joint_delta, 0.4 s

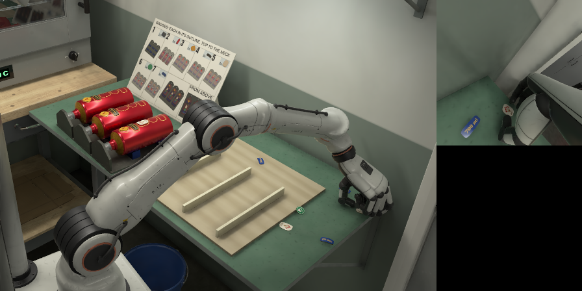R joints 3 50 61 -59 67 63, 833 -150 -3, 1 -1 -100, 42 -91 2, 19, tips 24 37 154, 24 94 156, 9 62 105, -14 57 93, -31 55 84. Torso joints 467. Base. Camera -243 -779 949, 53 65 -55, 80 -60 7

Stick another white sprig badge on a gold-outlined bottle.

R500503503500496504490t500507501i501491501m500500500r500500500l500500500 B500500500
